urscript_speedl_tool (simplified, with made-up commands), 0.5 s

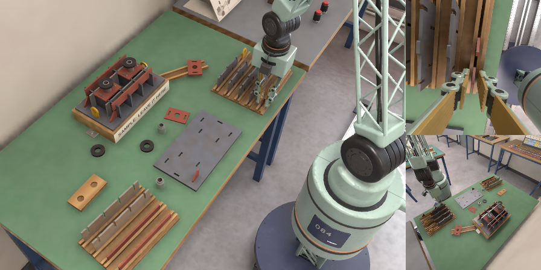R 259 1134 1030, 0 100 0, 85 0 -53, 19. Base. Camera 2001, 3 80 60, 100 -3 0

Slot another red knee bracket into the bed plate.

speedl(in_tool([0.000, 0.000, 0.001, 0.00, 0.00, 0.00]), a=5)
rq_move(255)
set_base([0.000, 0.000, 0.000])
